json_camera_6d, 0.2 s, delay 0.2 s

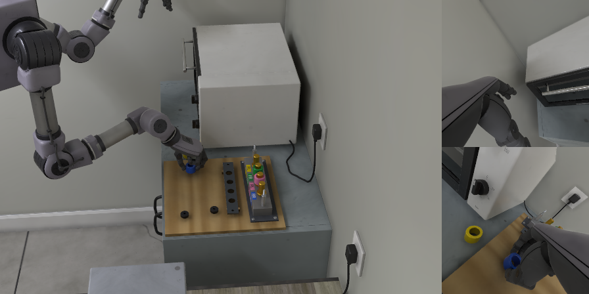R -98 60 2153, 0 80 60, 97 -15 20, 27, tips 16 26 124, 22 68 125, 5 67 125, -11 40 61, -27 38 56. L -236 -488 2390, 0 80 59, -82 34 -45, 96, tips 15 12 123, 26 -105 124, 5 -106 125, -16 -106 122, -40 -102 103. Base. Camera 1354, 0 -80 -59
{"right": {"position": [-0.098, 0.060, 2.153], "rotation": [-0.249, -0.576, 0.779, 0.969, -0.151, 0.197], "gripper": 0.027, "thumb": [0.016, 0.026, 0.124], "index": [0.022, 0.068, 0.125], "middle": [0.005, 0.067, 0.125], "ring": [-0.011, 0.040, 0.061], "little": [-0.027, 0.038, 0.056]}, "left": {"position": [-0.236, -0.488, 2.390], "rotation": [0.568, 0.487, -0.664, -0.823, 0.340, -0.455], "gripper": 0.096, "thumb": [0.015, 0.012, 0.123], "index": [0.026, -0.105, 0.124], "middle": [0.005, -0.106, 0.125], "ring": [-0.016, -0.106, 0.122], "little": [-0.040, -0.102, 0.103]}, "base": [0.000, 0.000, 0.000]}

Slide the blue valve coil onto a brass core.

{"right": {"position": [-0.041, 0.055, 2.099], "rotation": [-0.249, -0.575, 0.779, 0.968, -0.152, 0.198], "gripper": 0.012, "thumb": [0.016, 0.034, 0.123], "index": [0.022, 0.064, 0.124], "middle": [0.005, 0.063, 0.124], "ring": [-0.011, 0.040, 0.058], "little": [-0.027, 0.038, 0.054]}, "left": {"position": [-0.236, -0.488, 2.390], "rotation": [0.568, 0.487, -0.664, -0.823, 0.340, -0.455], "gripper": 0.096, "thumb": [0.015, 0.012, 0.123], "index": [0.026, -0.105, 0.124], "middle": [0.005, -0.106, 0.125], "ring": [-0.016, -0.106, 0.122], "little": [-0.040, -0.102, 0.103]}, "base": [0.000, 0.000, 0.000]}
